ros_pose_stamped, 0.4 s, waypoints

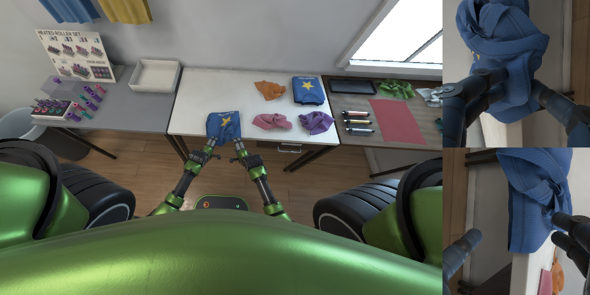R 478 -68 780, 84 35 -41, 38 16 91, 75, tips 0 -46 146, 12 45 147, -12 46 147. L 497 64 777, 87 -31 -38, -36 13 -92, 19, tips 0 19 145, 12 -16 147, -12 -18 146. Base. Head 3 66. Camera 91 3 1600, 41 2 -91, 5 -100 0
right_pose: {position: {x: 0.4780, y: -0.0683, z: 0.7802}, orientation: {x: 0.466, y: 0.698, z: 0.452, w: 0.303}}
right_gripper: {position: 0.0746}
right_thumb: {thumb_x: 0.0000, thumb_y: -0.0462, thumb_z: 0.1456}
right_index: {index_x: 0.0115, index_y: 0.0454, index_z: 0.1469}
right_middle: {middle_x: -0.0115, middle_y: 0.0457, middle_z: 0.1469}
left_pose: {position: {x: 0.4967, y: 0.0635, z: 0.7772}, orientation: {x: -0.477, y: 0.681, z: -0.455, w: 0.320}}
left_gripper: {position: 0.0190}
left_thumb: {thumb_x: 0.0000, thumb_y: 0.0193, thumb_z: 0.1451}
left_index: {index_x: 0.0115, index_y: -0.0160, index_z: 0.1466}
left_middle: {middle_x: -0.0115, middle_y: -0.0177, middle_z: 0.1464}
base: {forward: 0.0000, left: 0.0000, turn_left: 0.000}
head: {pan: 0.049, tilt: 1.151}

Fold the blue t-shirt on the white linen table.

right_pose: {position: {x: 0.4651, y: -0.0752, z: 0.8012}, orientation: {x: 0.471, y: 0.695, z: 0.453, w: 0.302}}
right_gripper: {position: 0.0755}
right_thumb: {thumb_x: 0.0000, thumb_y: -0.0465, thumb_z: 0.1454}
right_index: {index_x: 0.0115, index_y: 0.0452, index_z: 0.1469}
right_middle: {middle_x: -0.0115, middle_y: 0.0453, middle_z: 0.1469}
left_pose: {position: {x: 0.4960, y: 0.0644, z: 0.7806}, orientation: {x: -0.479, y: 0.678, z: -0.457, w: 0.319}}
left_gripper: {position: 0.0059}
left_thumb: {thumb_x: 0.0000, thumb_y: 0.0129, thumb_z: 0.1451}
left_index: {index_x: 0.0115, index_y: -0.0082, index_z: 0.1466}
left_middle: {middle_x: -0.0115, middle_y: -0.0102, middle_z: 0.1465}
base: {forward: 0.0007, left: 0.0000, turn_left: 0.000}
